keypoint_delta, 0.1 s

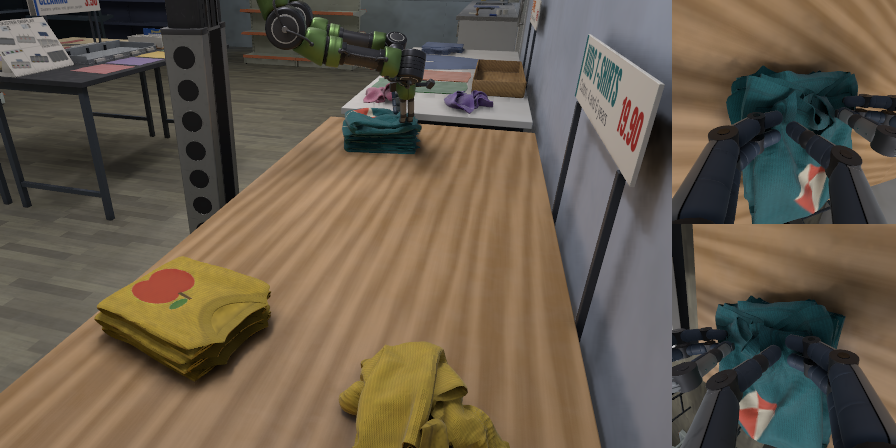R 215 398 1539, 9 91 40, 9 40 -91, 5, tips 0 -12 146, 12 10 146, -12 10 146. L 210 399 1639, 7 91 -41, -11 -40 -91, 4, tips 0 11 145, 12 -10 146, -12 -10 146. Base. Camera 504, 0 45 89, 100 0 0

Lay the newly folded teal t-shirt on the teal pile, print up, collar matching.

R499506498502498504503501496t500499500i500501500m500501500 L499505501502498497503501505t500501500i500499500m500499500 B500500500
